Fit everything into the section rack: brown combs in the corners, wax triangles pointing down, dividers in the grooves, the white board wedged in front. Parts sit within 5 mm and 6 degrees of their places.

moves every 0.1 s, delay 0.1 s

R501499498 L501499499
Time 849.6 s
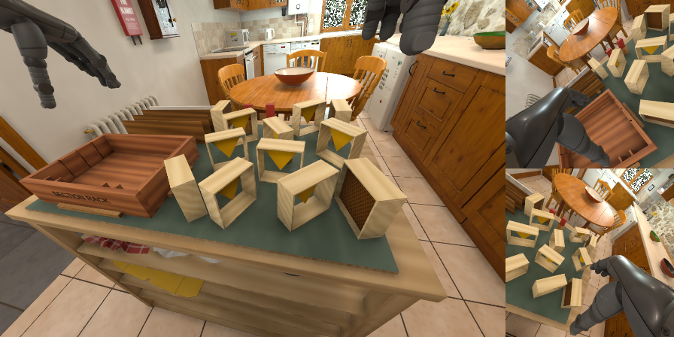C538 R527500296500600500530500596096t515488623i521606624m504606625r487607622l472604602e581488239 L421513335500600500471500404096t515512623i521394624m504394625r487393622l472396602e379508257 E518523

hold
Ri501500500r500489501l500498501 L501498498
Ri502500500m501500500r500458494l502476507
Rm502500500r502437467l506446496
Rm502500500r503451448l507440468
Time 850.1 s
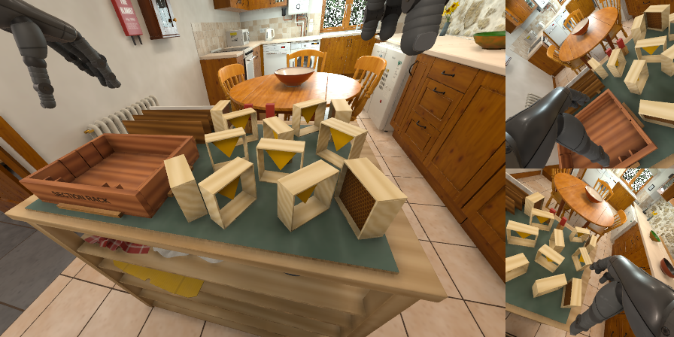C538 R527500296500600500530500596096t515488623i523605624m505606625r487575619l473587608e581488239 L421513335500600500471500404096t515512623i521394624m504394625r487393622l472396602e379508257 E518523

Ri501500500r502479458l505464455
Rl501490466
hold
Rr500500498l500502495
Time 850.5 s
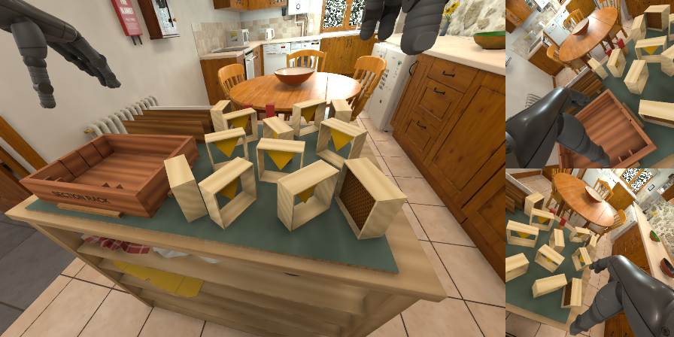C538 R527500296500600500530500596096t515488623i524605624m506606625r490539570l478538564e581488239 L421513335500600500471500404096t515512623i521394624m504394625r487393622l472396602e379508257 E518523

R500497498r500500498l500501497 L500497498
R500493497r500500498l501500498e499497502 L500493497e500494497
R500487496501500500500r500500498e499492502 L500486497501500500500e499486495
R500481496e498486500 L500480496e499478493
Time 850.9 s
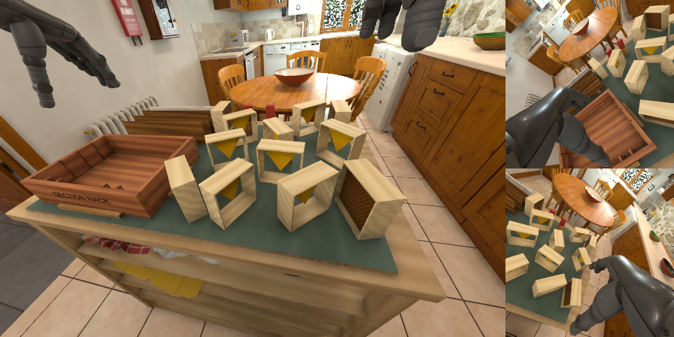C538 R527500297500600500530500596096t515488623i524605624m506606625r490539568l479539560e581489239 L421513335500600500471500404096t515512623i521394624m504394625r487393622l472396602e379509257 E518523

R500478496e497482498 L500478496501500500500e500473493
R500475497r500501499e496479498 L501475497e501470493
R501472498e495477497 L501471499e503466494
R501471499501500500500e494476496 L501470499e503466494
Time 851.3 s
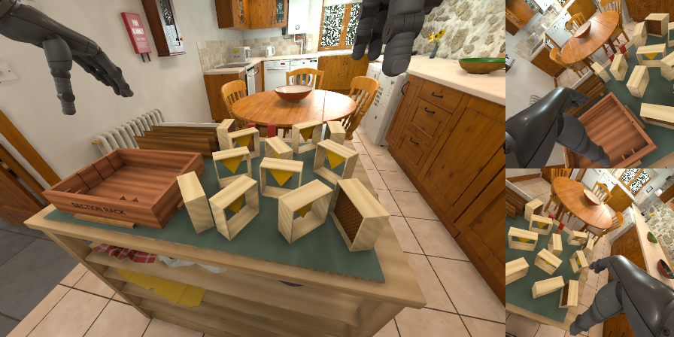C534 R529502302500600501530499595096t515488623i524605624m506606625r490540567l479539560e582494245 L423515342500600501470501405096t515512623i521394624m504394625r487393622l472396602e382510262 E518523

R501474499e495477496 L501474499e502469494
R501476499e496478496 L501476499e501472495
R501478499e496478496 L500477499e501473495
R501479499e497479496 L500478499e500475496
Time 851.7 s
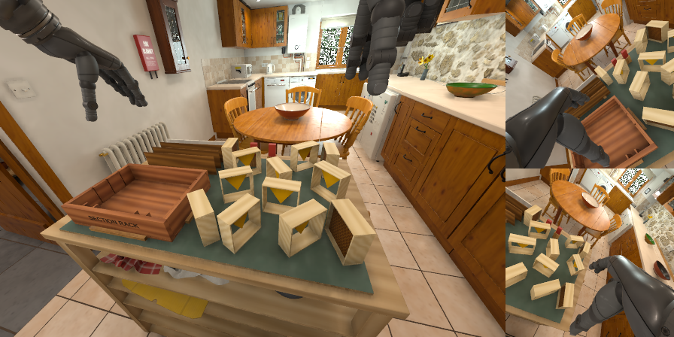C531 R531504309500600501530499595096t515488623i524605624m506606625r490540567l479539560e583497250 L426517349500600501470501405096t515512623i521394624m504394625r487393622l472396602e385509267 E518523

R501478499500500500500e496478496 L501477499e501474496
R501478499e496479497 L501478499e501475496
R501479499e496479497 L501478499e501475496
R501480500e497480497 L501479499e500476497
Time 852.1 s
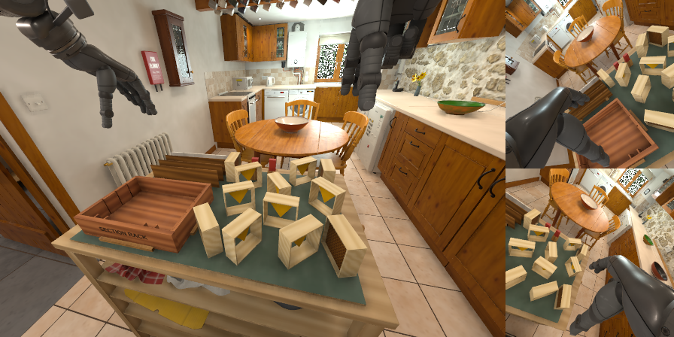C529 R533506315500600501531499595096t515488623i524605624m506606625r490540567l479539560e584499254 L428519355500600501470501405096t515512623i521394624m504394625r487393622l472396602e388509272 E518523

R501478500e496479497 L501478500e501475498
R501478500e497479498 L501478500e501476498
R501477499e497478497 L501477500e501475498
R502477499e497478497 L502477499e501474498
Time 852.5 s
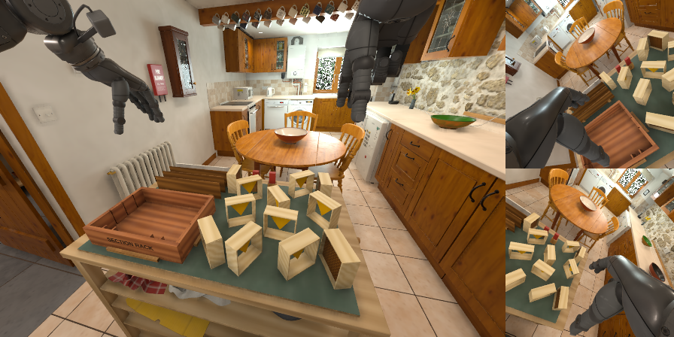C527 R535508321500600501531499595096t515488623i524605624m506606625r490540567l479539560e584501258 L430521360500600501470501405096t515512623i521394624m504394625r487393622l472396602e390510276 E518523

R502477499e497478498 L502476499e502475498
R502478500e496479499 L501477500e502476499
R501480500e497480499 L501479500e501477499
R501481500e498480499 L501481500e500478499
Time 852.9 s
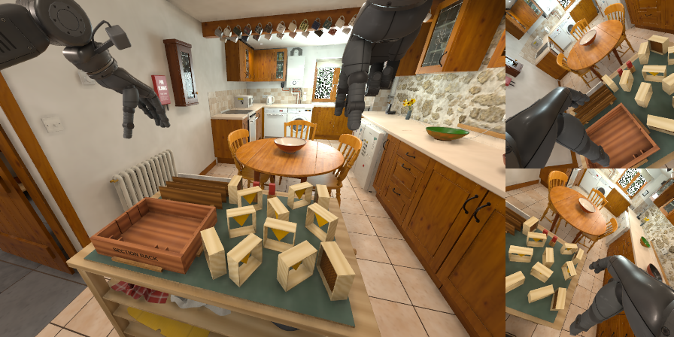C525 R537510325500600501531499595096t515488623i524605624m506606625r490540567l479539560e584502261 L431522365500600501469501405096t515512623i521394624m504394625r487393622l472396602e392508279 E518523

R501480500499500500500e498480499 L501480500e500478500
R502477500e497478499 L501477500500500500500e501477500
R502477500e497478499 L502476500e502476501
R502478500e499479500 L502477499e501477500
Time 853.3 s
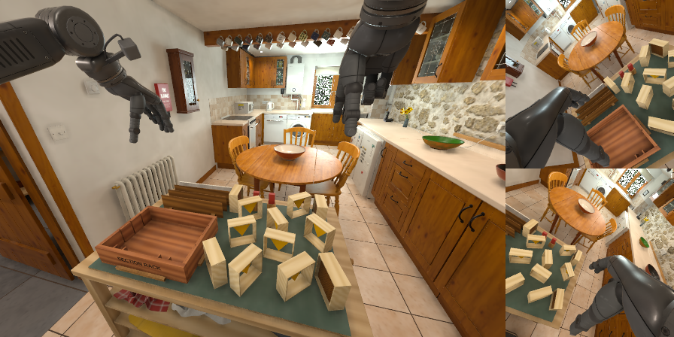C524 R538511328500600500531500595096t515488623i524605624m506606625r490540567l479539560e585504263 L432524368500600501469501405096t515512623i521394624m504394625r487393622l472396602e393510281 E518523

R501480500e500480501 L502480499e500478500
R501484500e502481501 L501483499e498480500
R501488499e502486501 L501488500e498486501
Re501493501 L501493500499500500500e499493502
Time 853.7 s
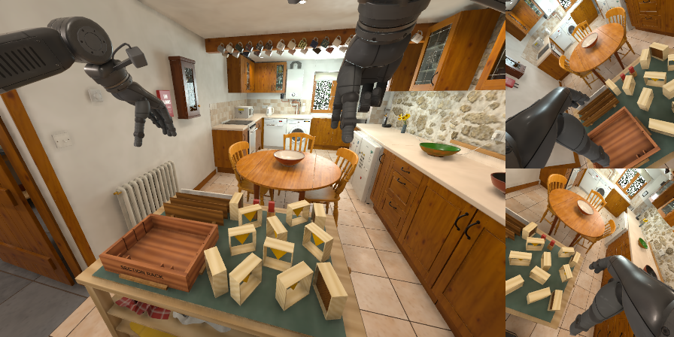C523 R538513330500600500531500595096t515488623i524605624m506606625r490540567l479539560e585505265 L433526370500600501469501405096t515512623i521394624m504394625r487393622l472396602e394510283 E518523

R501497499 L501498499
hold
hold
hold
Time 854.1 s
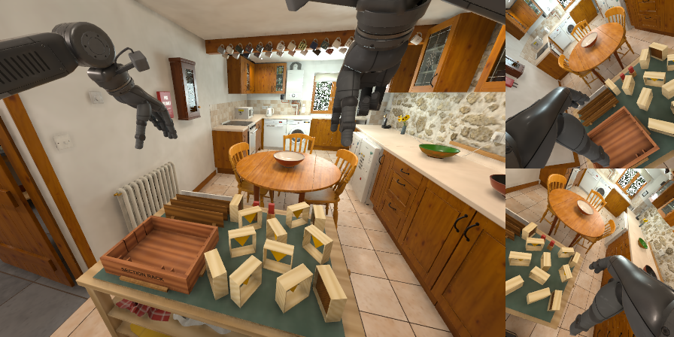C523 R538514330500600500531500595096t515488623i524605624m506606625r490540567l479539560e586505265 L433527370500600499469500405096t515512623i521394624m504394625r487393622l472396602e394510283 E518523

hold
Rt500503501i500494501m500497500
R501497499t500508501i500489501m500492500e498496497
Rt500512501i500486500m500488500
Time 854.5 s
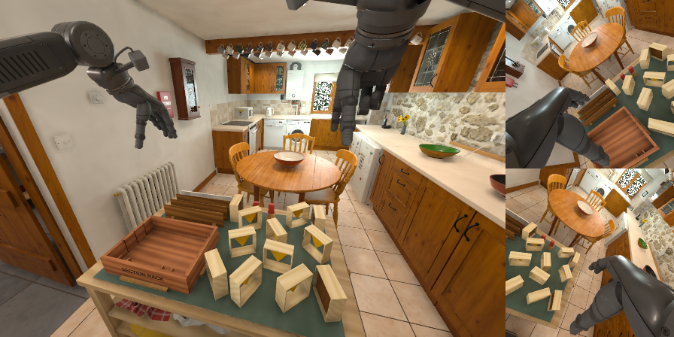C523 R538513330500600500531500595094t515491624i524598625m506603625r490540567l479539560e585504265 L433527370500600500469500405096t515512623i521394624m504394625r487393622l472396602e394510283 E518523

Rt500512500i500488500m500488500
R501499498t500511500i500488500m500488500
Rt500512500i500487500m500488500
Rt500514500i500488500m500488500
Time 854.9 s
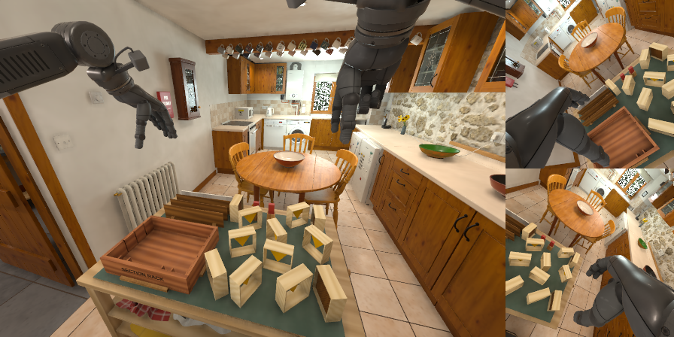C523 R538513330500600500531500595066t515505624i524584625m506588625r490540567l479539560e585504264 L433527370500600500469500405096t515512623i521394624m504394625r487393622l472396602e394510283 E518523

Rt500512500i500488500m500488500
Rt500510500i500488500m500488500
R502498497t500509500i500489500m500488500
Rt500510500i500495500m500489500
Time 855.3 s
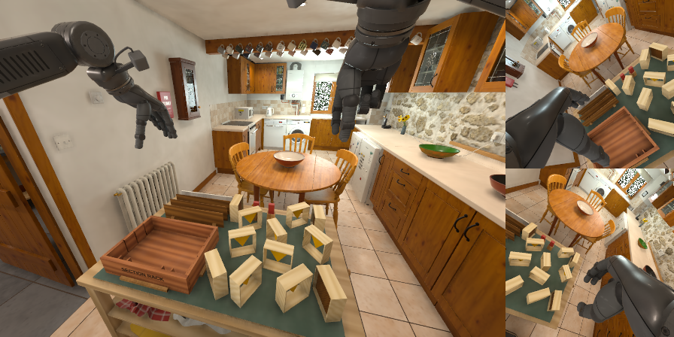C523 R538513330500600500531500595033t515521624i524566626m506571625r490540567l479539560e585504264 L433527370500600500469500405096t515512623i521394624m504394625r487393622l472396602e394510283 E518523

R502498497t500509500i500497500m500495500
Rt500504500m500496500
Rt500500499m500499500
Rt500505499i500497499m500496499r500500499l500500499
Rt500501500i500499500m500499500l500501500 B500501503
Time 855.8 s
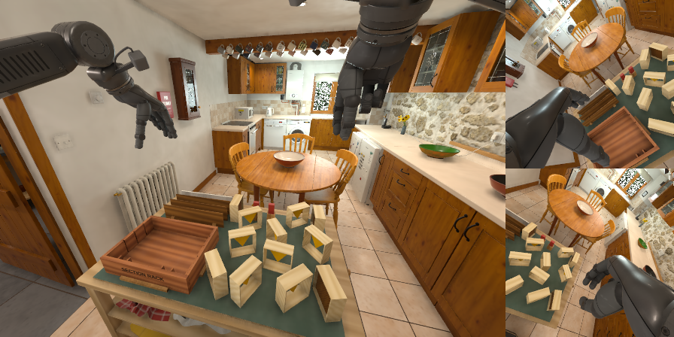C523 R539513330500600500531500595021t515528624i524563625m506564626r490540567l479539560e586504264 L433527370500600500469500405096t515512623i521394624m504394625r487393622l472396602e394510283 E518523

Rt500506499i499497499m500497499r500500499l500500499 B502505512
Rt500500501i500501500m500501500l500500501 B504511525
B507517540
B509523553
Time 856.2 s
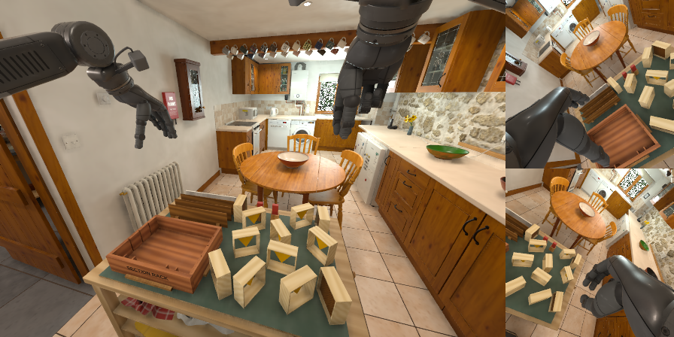C523 R538513330500600500531500595015t515532624i523562625m506562625r490540566l479539560e583504267 L433526370500600500469500405096t515512623i521394624m504394625r487393622l472396602e390510283 E518523

Rt500499500 B510527563
B511531571
B511533576
B511534578
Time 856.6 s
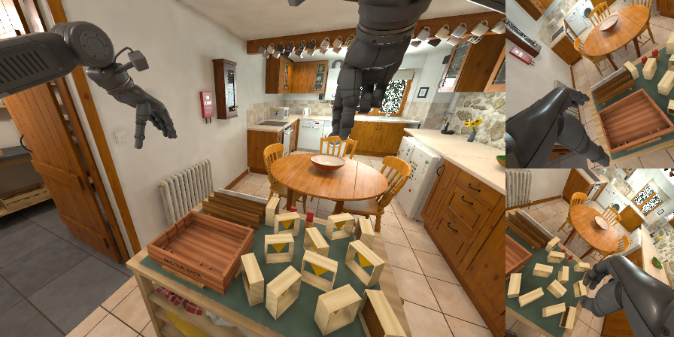C523 R538513330500600500531500595018t515530625i524563625m506563625r490540566l479539560e585504264 L433527370500600499469499405096t515512623i521394624m504394625r487393622l472396602e393510283 E518523

B511533576
B511531572
B510528566
B508524556
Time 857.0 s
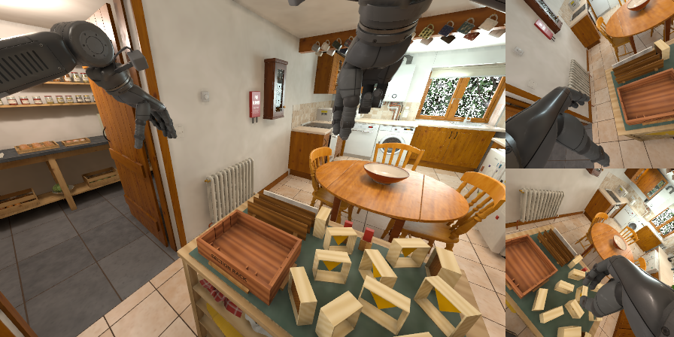C523 R538513330500600500531500595018t515530625i524563625m506563625r490540566l479539560e586504264 L433527370500600500469500405096t515512623i521394624m504394625r487393622l472396602e394510283 E518523

B507518543
B505512530
B503506515
B502503509
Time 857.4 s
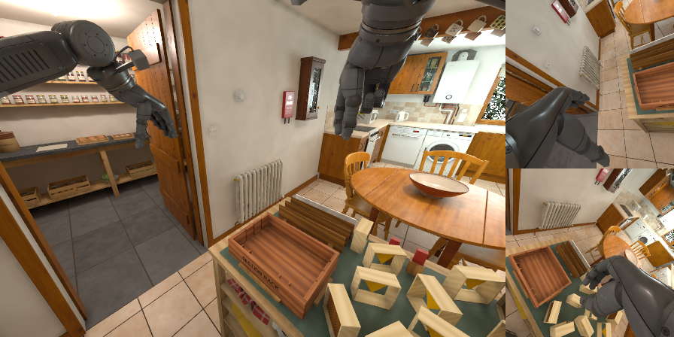C523 R539513329501600500531500595018t515530625i524563625m506563625r490540566l479539560e587504264 L434527370501600500469500405096t515512623i521394624m504394625r487393622l472396602e395510283 E518523

B506504515
B511508530
B516512545
B521517558
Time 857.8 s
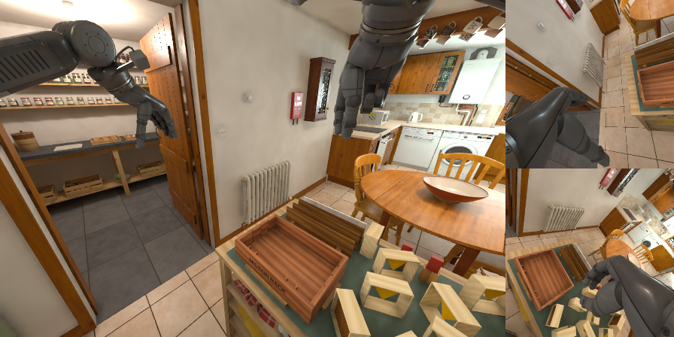C522 R539512330500600501531500595018t515530625i524563625m506563625r490540566l479539560e585504266 L433526370500600500469500405096t515512623i521394624m504394625r487393622l472396602e393510285 E518523

B524520567
B527522574
B527522576
B527522577
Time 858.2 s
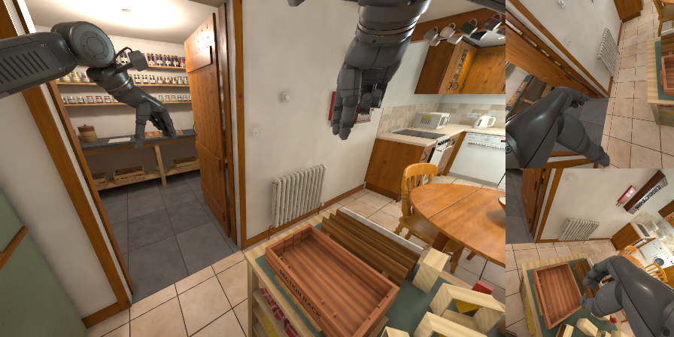C523 R538513330500600500531500595018t515530625i524563625m506563625r490540566l479539560e585504264 L433527370500600499469500405096t515512623i521394624m504394625r487393622l472396602e393510283 E518523

B526521575
B524519569
B522517561
B517514549
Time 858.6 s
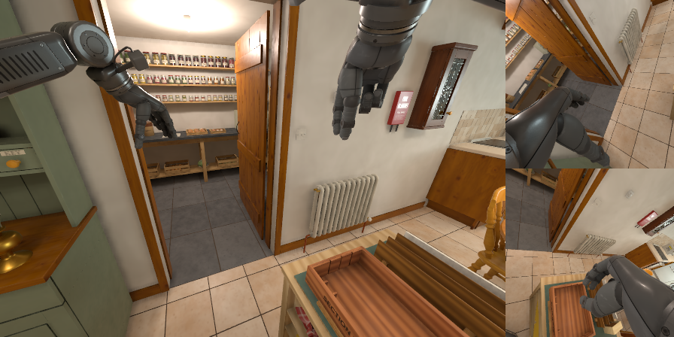C523 R538513330500600500531500595018t515530625i524563625m506563625r490540566l479539560e585504264 L433527370500600500469500405096t515512623i521394624m504394625r487393622l472396602e393510283 E518523

B513510536
B508506522
hold
hold
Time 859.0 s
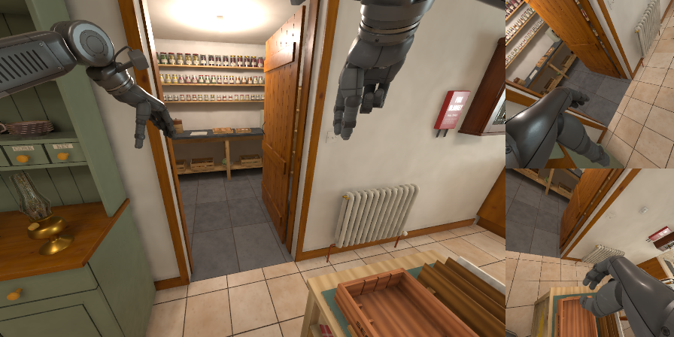C523 R539513329500600500531500595018t515530625i524563625m506563625r490540566l479539560e587504263 L433527369501600499469500405096t515512623i521394624m504394625r487393622l472396602e394510282 E518523

hold
hold
hold
hold
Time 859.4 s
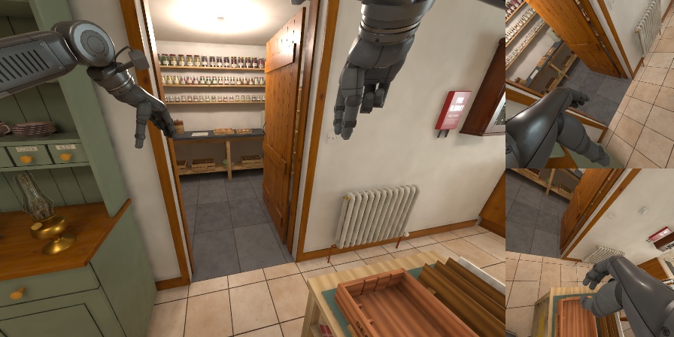C523 R539513330500600500531500595018t515530625i524563625m506563625r490540566l479539560e585504265 L433526370500600500469500405096t515512623i521394624m504394625r487393622l472396602e393510284 E518523

hold
hold
hold
hold
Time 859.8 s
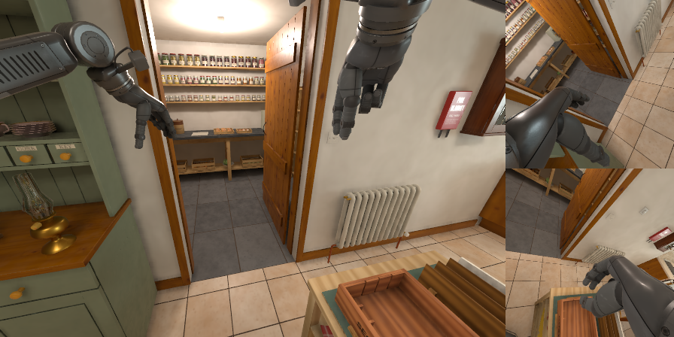C523 R539513330500600500531500595018t515530625i524563625m506563625r490540566l479539560e586504264 L433527370500600499469500405096t515512623i521394624m504394625r487393622l472396602e394510283 E518523

hold
E488504
E462512
E428523
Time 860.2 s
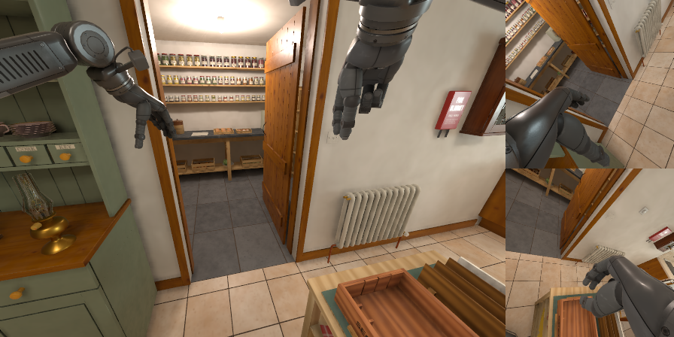C523 R538513330500600500530500595018t515530625i524563625m506563625r490540566l479539560e585504265 L432527370500600500470500405096t515512623i521394624m504394625r487393622l472396602e393510283 E518523

E395534
E370542
E357547
E359546
